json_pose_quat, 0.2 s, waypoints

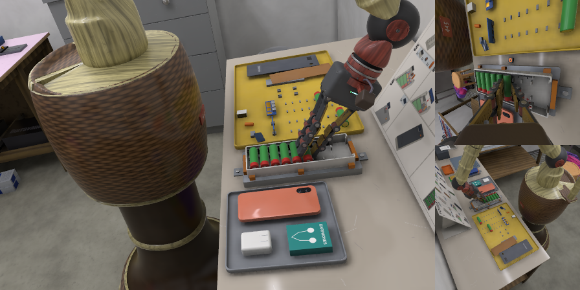R 457 -164 808, -54 -6 -84, 83 6 -55, 19. Camera 435 -822 1314, -20 79 -58, 98 11 -19
{"arm": {"position": [0.457, -0.164, 0.808], "rotation": [0.188, -0.650, -0.704, 0.215], "gripper": 0.019}}

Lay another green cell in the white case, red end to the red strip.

{"arm": {"position": [0.457, -0.164, 0.807], "gripper": 0.032}}
